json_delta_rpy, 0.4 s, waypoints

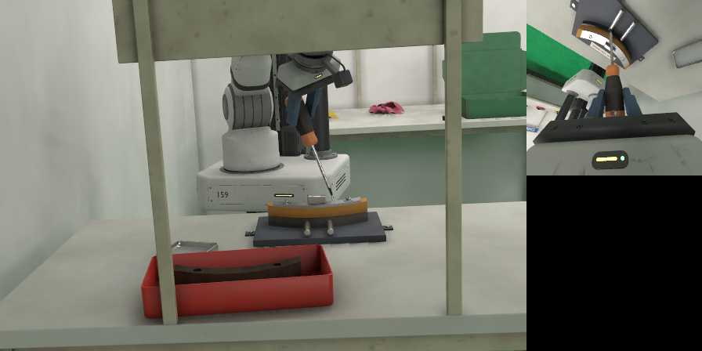R 467 241 1091, -47 -31 -83, 77 -60 -22, 33. Camera 1737 568 1255, -93 -30 -21, -29 95 -6

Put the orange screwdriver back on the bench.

{"arm": {"position": {"x": 71.0, "y": 71.9, "z": -11.4}, "rotation": {"roll": 27.6, "pitch": -9.2, "yaw": 6.2}, "grip": 0.00}}
